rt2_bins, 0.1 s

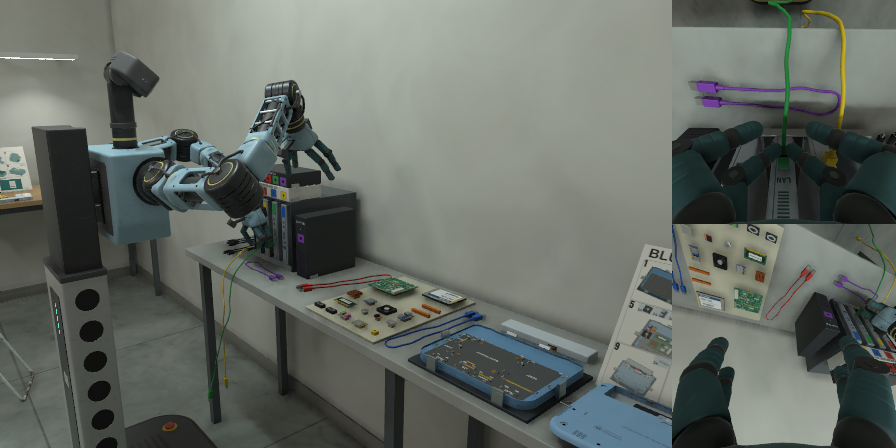R 418 -337 1136, 50 18 -85, -34 94 0, 112, tips 19 -66 131, 19 66 131, -19 66 131, -19 -66 131. L 459 19 841, 21 0 -98, 0 100 0, 37, tips 19 26 111, 19 -26 111, -19 -9 129, -19 9 129. Base. Camera -383 -1441 1324, 60 76 -24, 78 -62 -1

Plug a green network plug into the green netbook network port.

0 128 128 128 128 128 128 0 128 128 128 128 128 128 128 128 128 128 128 128 128 128 128 128 128 128 172 128 128 128 128 128 128 128 131 126 128 125 126 128 128 128
